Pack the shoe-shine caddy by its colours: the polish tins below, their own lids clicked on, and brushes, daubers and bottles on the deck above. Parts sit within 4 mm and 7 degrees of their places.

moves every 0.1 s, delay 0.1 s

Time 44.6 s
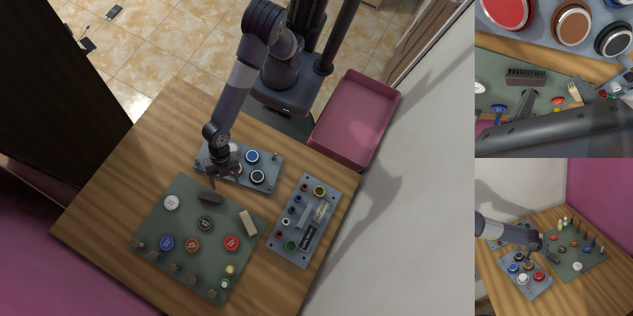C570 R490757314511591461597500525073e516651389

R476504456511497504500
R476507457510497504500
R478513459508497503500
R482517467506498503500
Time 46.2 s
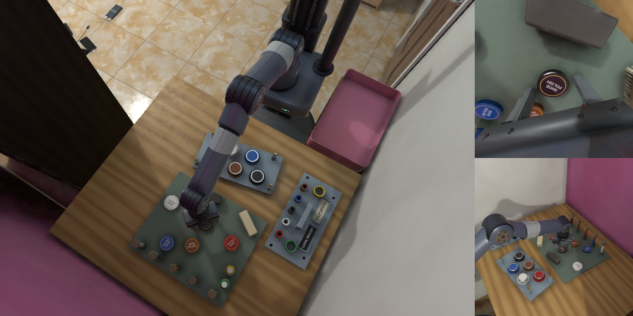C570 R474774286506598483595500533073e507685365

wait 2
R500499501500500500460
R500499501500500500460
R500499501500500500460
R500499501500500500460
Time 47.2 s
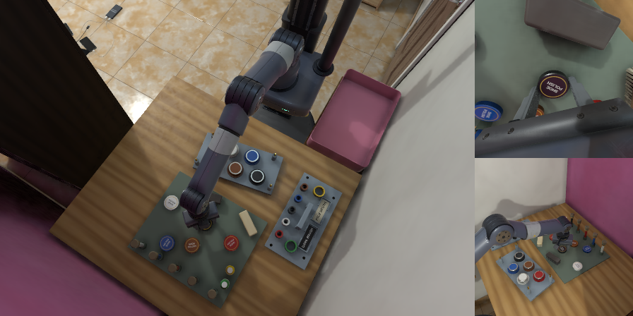C570 R474774286506598484595500533055e507685365

R508476508
R517470516
R525470524
R530474528
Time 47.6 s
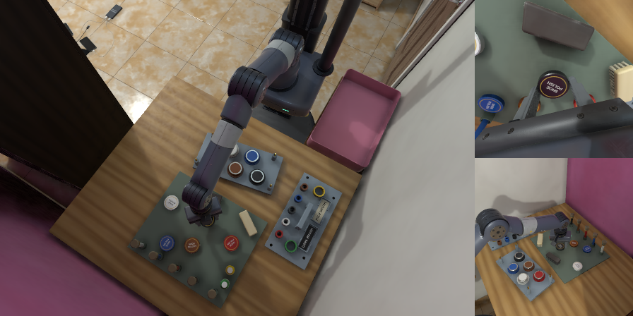C570 R478765289506598483595500533055e510675369

R533483531500500500500
R536491533
R537496534
R536498533
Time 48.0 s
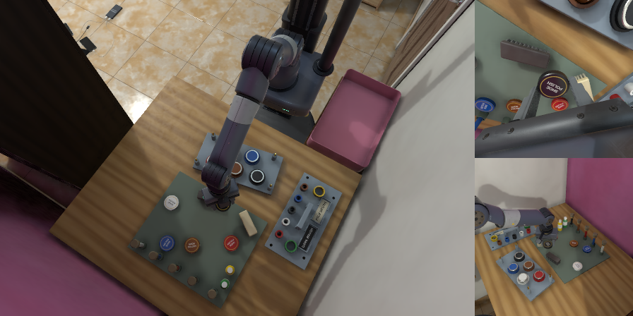C570 R493757303505598483595500533055e520658379

R536500534
R536501534
R535504533
R533508531
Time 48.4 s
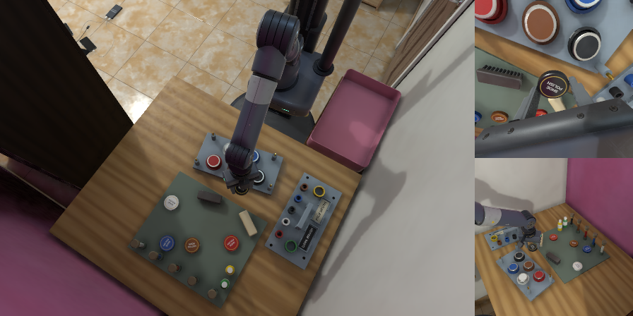C570 R511758319505598483595500533055e530646390

R528511526
R519512518
R511509511
R504504505
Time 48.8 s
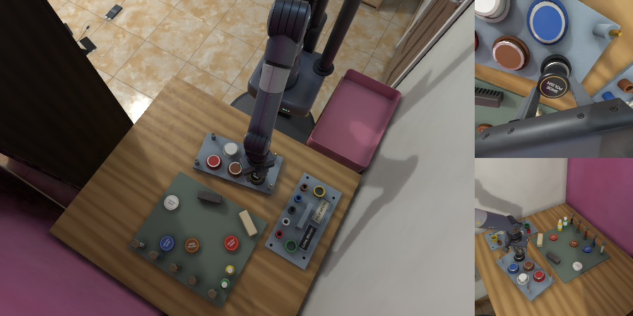C570 R522763328506598483595500533055e534643393

hold
hold
hold
hold
R499503501
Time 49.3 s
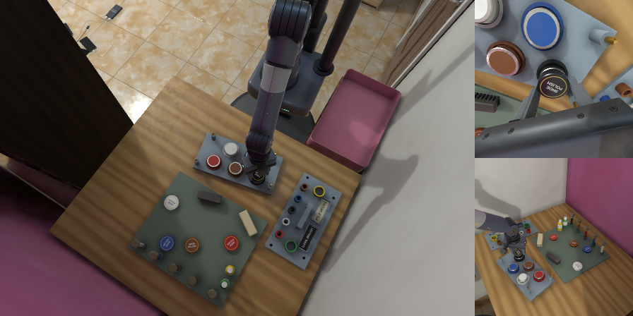C570 R522763329506598483595500533055e534643393

R499507501501500500500
R500507501
R500505501
R500504501
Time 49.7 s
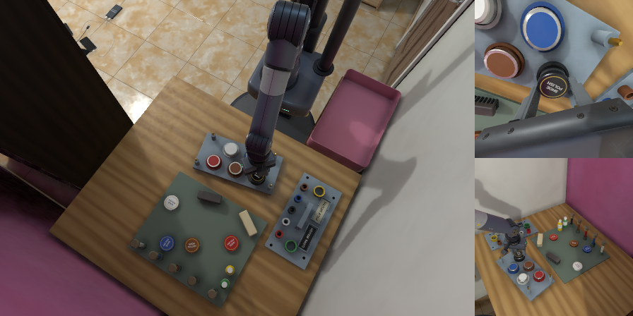C570 R522766329506599484595500533055e533645391

R500503501
R500503501
R500503501
hold
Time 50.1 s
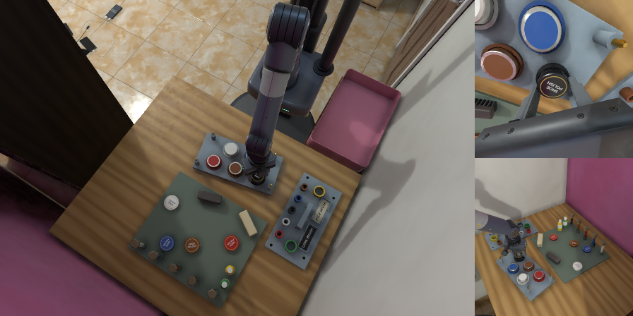C570 R522768329506599484595500533055e533645390

hold
hold
R499500501500500500510
hold
R500499501
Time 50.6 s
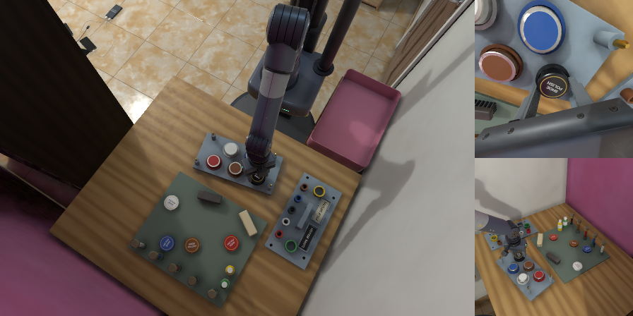C570 R522768329506599484595500533059e533645389

hold
R501496499
R501490496
R501489495
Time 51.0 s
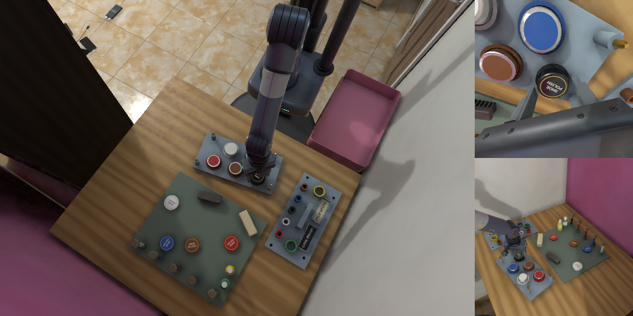C570 R522768329506599484595500533065e533645390

R501494498
hold
hold
hold
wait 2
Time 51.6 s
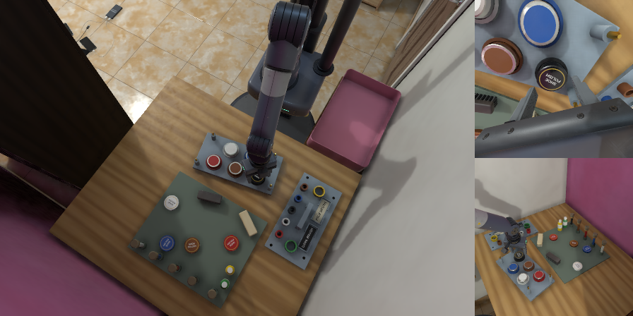C570 R523765327506599484595500533065e534645391

R499500501
hold
hold
hold
R500499501500500500471
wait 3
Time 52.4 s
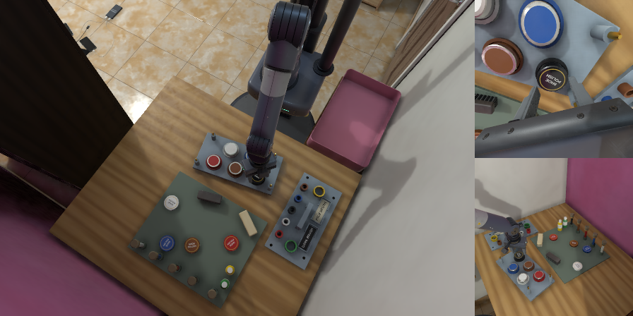C570 R523765328506599485595500533047e534645391

hold
hold
R500502501
R500507501
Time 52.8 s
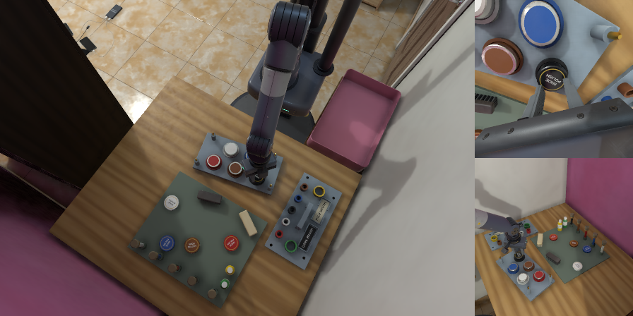C570 R523765327506599484595500533036e534645391

R500511500
R500514500
R500516500
hold
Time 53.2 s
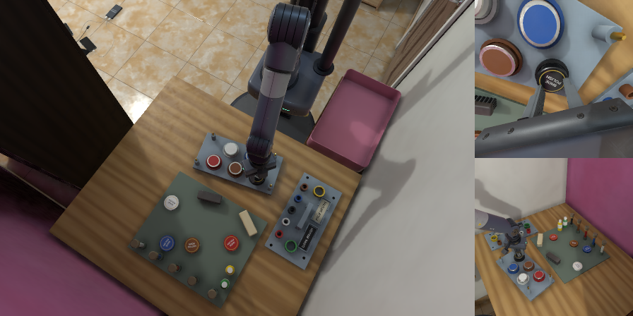C570 R523766327506599484595500533036e533645389

R500510501
R500500501
R500496501
R500495501
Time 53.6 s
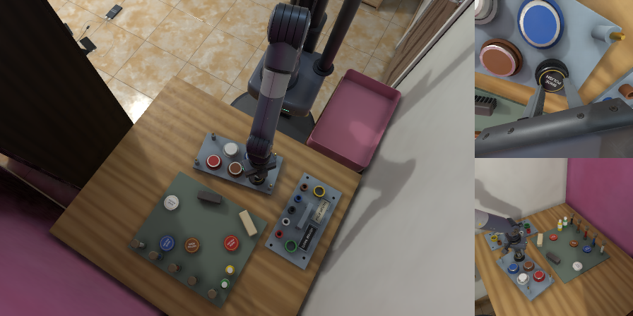C570 R523766327506599485595499533036e533645390

hold
hold
hold
R498490498500500500536
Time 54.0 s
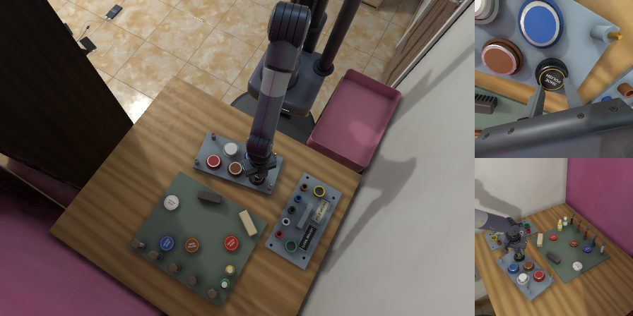C570 R523765328506599485595500533036e534645391

R496480493
R493472484499500500500
R489470475
R486476467
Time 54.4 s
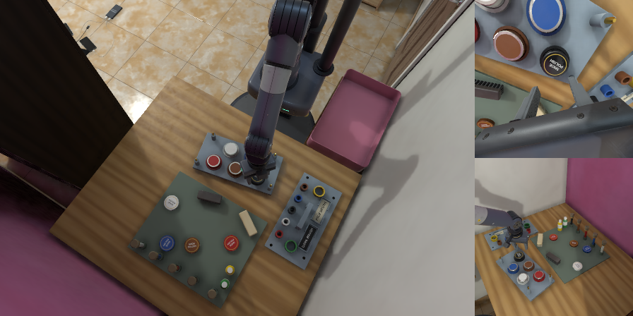C570 R520756322506599484595500533059e534643393

R483486461
R482497457
R481504456
R481508455
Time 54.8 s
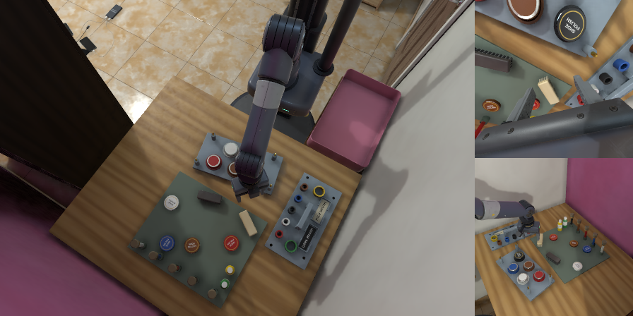C570 R513751305506599484595500533072e531649385

R481508456
R482509457
R482511457
R483512460
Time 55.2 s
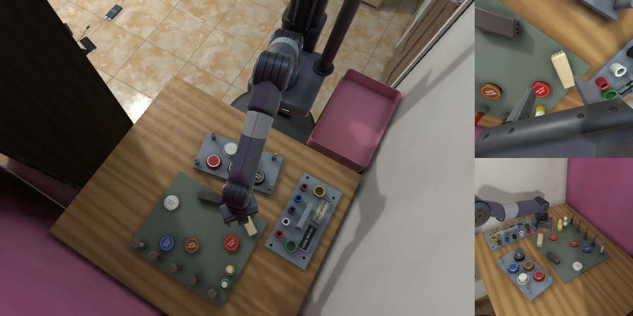C570 R504755285506599485595499533072e525665370

R484513462
R488512472
R492511482
R496505492
